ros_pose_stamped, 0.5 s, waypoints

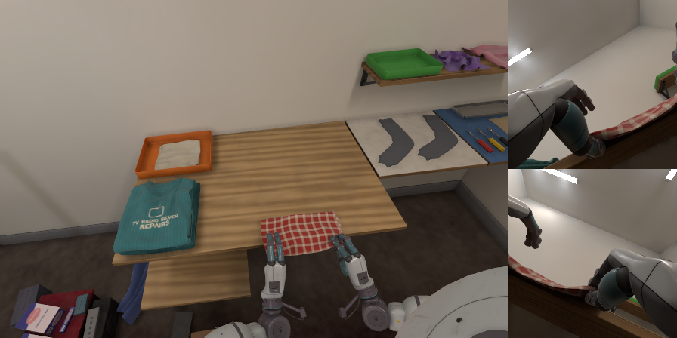R 620 -114 793, 98 18 -8, 8 3 100, 0, tips 22 45 154, 30 63 155, 6 62 154. L 635 108 810, 99 -13 -9, -9 1 -100, 71, tips 21 -11 154, 30 -103 155, 5 -102 155. Base. Camera 180 196 1660, 71 -6 -71, -15 -99 -6
right_pose: {position: {x: 0.6195, y: -0.1140, z: 0.7928}, orientation: {x: 0.469, y: 0.568, z: 0.517, w: 0.436}}
right_gripper: {position: 0.0000}
right_thumb: {thumb_x: 0.0220, thumb_y: 0.0449, thumb_z: 0.1540}
right_index: {index_x: 0.0298, index_y: 0.0632, index_z: 0.1551}
right_middle: {middle_x: 0.0059, middle_y: 0.0625, middle_z: 0.1544}
left_pose: {position: {x: 0.6352, y: 0.1078, z: 0.8104}, orientation: {x: -0.488, y: 0.554, z: -0.507, w: 0.445}}
left_gripper: {position: 0.0708}
left_thumb: {thumb_x: 0.0215, thumb_y: -0.0113, thumb_z: 0.1535}
left_index: {index_x: 0.0301, index_y: -0.1030, index_z: 0.1548}
left_middle: {middle_x: 0.0055, middle_y: -0.1020, middle_z: 0.1547}
base: {forward: 0.0000, left: 0.0000, turn_left: 0.000}

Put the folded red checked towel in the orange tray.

right_pose: {position: {x: 0.6196, y: -0.1137, z: 0.7926}, orientation: {x: 0.469, y: 0.568, z: 0.517, w: 0.436}}
right_thumb: {thumb_x: 0.0265, thumb_y: 0.0856, thumb_z: 0.1344}
right_index: {index_x: 0.0281, index_y: 0.0355, index_z: 0.1412}
right_middle: {middle_x: 0.0067, middle_y: 0.0500, middle_z: 0.1471}
left_pose: {position: {x: 0.6352, y: 0.1079, z: 0.8059}, orientation: {x: -0.488, y: 0.554, z: -0.506, w: 0.445}}
left_gripper: {position: 0.0552}
left_thumb: {thumb_x: 0.0215, thumb_y: -0.0181, thumb_z: 0.1535}
left_index: {index_x: 0.0301, index_y: -0.0935, index_z: 0.1548}
left_middle: {middle_x: 0.0055, middle_y: -0.0914, middle_z: 0.1548}
base: {forward: 0.0000, left: -0.0002, turn_left: 0.000}
